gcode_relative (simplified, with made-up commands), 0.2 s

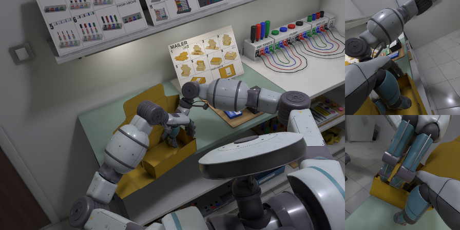R 782 27 823, 0 0 -100, -30 95 0, 72, tips 21 12 153, 29 104 154, 6 104 154. L 693 31 904, 0 -3 -100, -40 91 -3, 73, tips 22 -12 154, 30 -106 155, 6 -104 155. Base. Camera -270 260 1879, 75 -15 -64, -29 -95 -11

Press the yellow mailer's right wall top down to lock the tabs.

T1 G91 G1 X0.0 Y0.0 Z0.0 A0.0 B0.0 C0.0 S72.5
T2 G91 G1 X-0.5 Y0.5 Z-4.2 A0.0 B0.0 C0.0 S71.2
T2 M100 (index) -0.6 1.2 -0.5
